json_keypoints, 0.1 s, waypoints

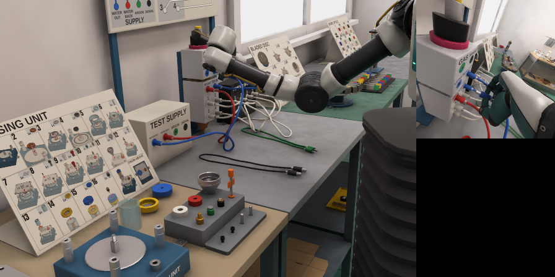R 499 -551 227, 18 -35 -92, -49 -84 23, 1, tips 18 35 105, 18 58 107, 7 45 62, -10 43 56, -22 42 51. Base. Camera 478 938 548, 6 -94 -34, -100 -4 -4
{"arm": {"points": [477.3, -509.6, 337.3, 503.8, -542.4, 224.5, 493.4, -560.3, 229.3], "thumb": [17.7, 35.2, 105.4], "index": [18.5, 57.8, 107.4], "middle": [6.6, 45.2, 62.3], "ring": [-10.1, 43.4, 55.6], "little": [-21.8, 41.6, 51.0]}, "base": [0.0, 0.0, 0.000]}

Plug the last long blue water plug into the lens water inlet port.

{"arm": {"points": [476.7, -509.5, 337.1, 502.7, -543.1, 224.4, 493.0, -559.9, 229.0], "thumb": [20.7, 55.5, 92.9], "index": [23.6, 36.8, 92.4], "middle": [6.6, 44.5, 63.1], "ring": [-10.2, 43.7, 55.3], "little": [-20.9, 40.3, 52.3]}, "base": [0.0, 0.1, 0.000]}
